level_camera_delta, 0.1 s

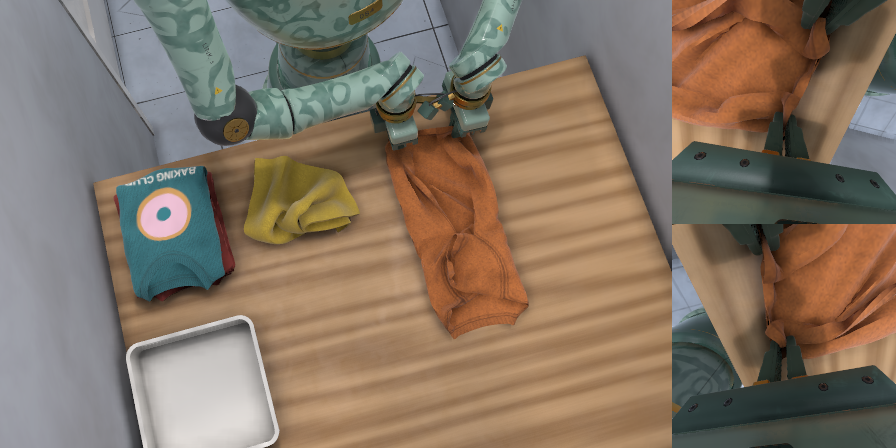R 101 1285 497, 8 99 -11, 25 -13 -96, 9. L 214 1286 519, -2 99 -12, -26 11 96, 5. Base. Camera 1302, -1 97 25, 100 1 0

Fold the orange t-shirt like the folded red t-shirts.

R501501496500500500499 L501501497500500500497 B500500500
